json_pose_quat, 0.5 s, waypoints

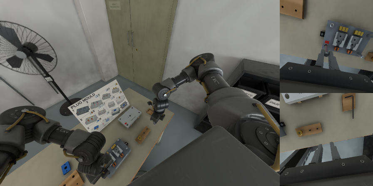R 381 -300 148, 0 0 -100, 42 -91 0, 25. L 274 94 115, 0 0 -100, 42 -91 0, 15. Base. Camera 124 -38 769, 65 -33 -69, -45 -89 0
{"right": {"position": [0.381, -0.300, 0.148], "rotation": [0.000, -0.976, -0.216, 0.000], "gripper": 0.025}, "left": {"position": [0.274, 0.094, 0.115], "rotation": [0.002, -0.977, -0.214, -0.001], "gripper": 0.015}, "base": [0.000, 0.000, 0.000]}

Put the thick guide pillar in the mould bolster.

{"right": {"position": [0.380, -0.300, 0.148]}, "left": {"position": [0.274, 0.094, 0.110], "rotation": [0.000, -0.977, -0.214, -0.001], "gripper": 0.000}}
